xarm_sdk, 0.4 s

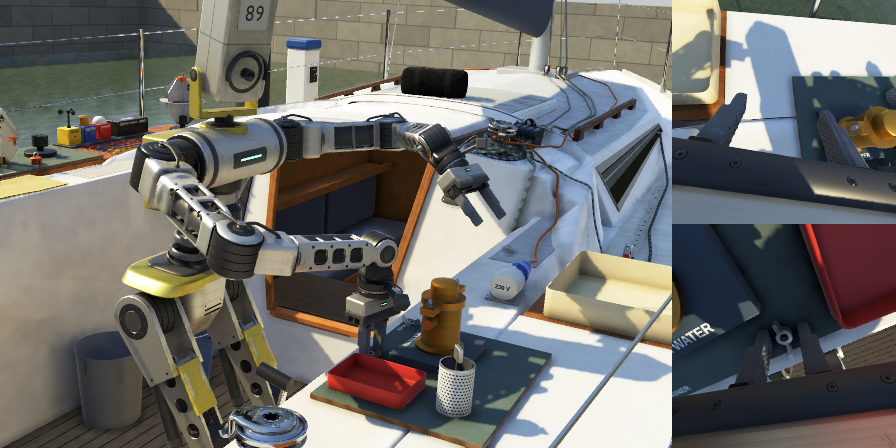R 463 -81 814, 0 0 -100, -24 -97 0, 30. L 566 234 1038, 72 -17 -67, -24 -97 0, 78. Base. Camera 1106 -1401 1485, -47 84 -27, 87 50 5
right.set_servo_cartesian([463.1, -81.1, 814.2, 179.9, -0.1, -14.1])
right.set_gripper_position(233)
left.set_servo_cartesian([566.2, 233.9, 1038.3, -179.8, -48.2, -13.8])
left.set_gripper_position(603)
base.move(0.0, 0.0, 0.0)

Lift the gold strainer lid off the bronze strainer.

right.set_servo_cartesian([463.1, -81.2, 826.1, 180.0, -0.1, -14.2])
right.set_gripper_position(280)
left.set_servo_cartesian([554.2, 154.8, 1022.9, -180.0, -48.7, -17.1])
base.move(0.0, 0.1, 0.0)
